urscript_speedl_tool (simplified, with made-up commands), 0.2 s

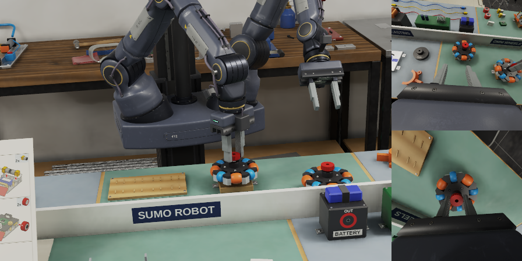R 62 631 1423, 0 100 0, 74 0 67, 31. L 312 540 1509, 4 65 -76, -100 0 -6, 45. Base. Camera 717, -2 37 93, 100 5 0

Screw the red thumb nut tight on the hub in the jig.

right: speedl(in_tool([0.000, 0.000, 0.000, 0.02, 0.02, 2.25]), a=5)
right: rq_move(189)
left: speedl(in_tool([0.000, 0.000, 0.000, 0.00, 0.00, 0.00]), a=5)
left: rq_move(152)
set_base([0.000, 0.000, 0.00])
